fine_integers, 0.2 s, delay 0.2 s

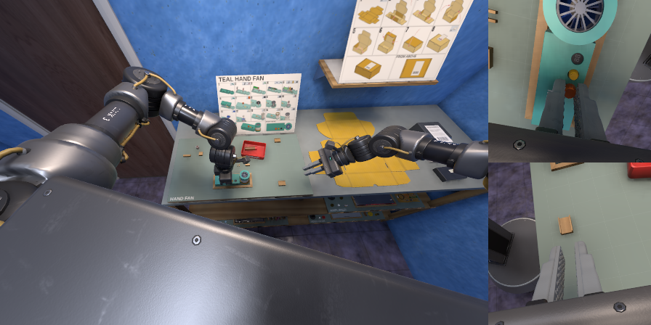R 495 -149 120, -22 67 -71, 95 32 0, 13. L 394 171 57, 1 0 -100, -95 -32 -1, 12. Base. Head 15 59. Camera 113 18 722, 50 14 -86, 27 -96 0
49516,-14917,11990,-14271,-19872,-5911,1327,39370,17078,5676,-25508,18254,-66,1178,0,0,0,2704,10285

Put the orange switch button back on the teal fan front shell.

49685,-14894,11950,-14272,-19861,-5894,1327,39393,17072,5465,-25565,18296,34,2178,-3,0,-7,2701,10285
